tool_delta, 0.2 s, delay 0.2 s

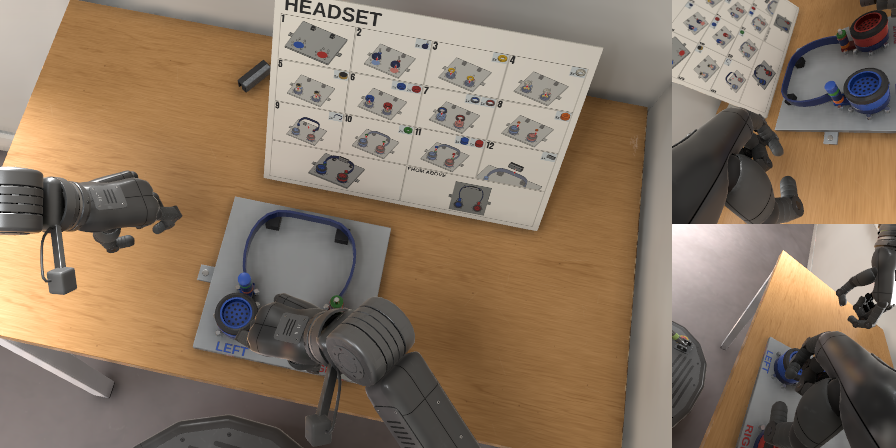R -57 982 195, 1 100 0, -93 1 36, 16, tips 17 25 106, 17 69 108, 6 43 74, -10 40 66, -21 39 59. L -248 981 357, 1 100 0, -91 1 -42, 14, tips 18 -27 106, 17 -67 108, 6 -43 74, -10 -40 66, -22 -39 59. Base. Camera 1083, 1 93 36, 100 -1 0

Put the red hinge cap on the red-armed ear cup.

R497499501500500500500t500500500i500500500m500500500r500500500l501500499 L499497501500500500501t500500500i500500500m500500500r500500500l501499500 B530476389
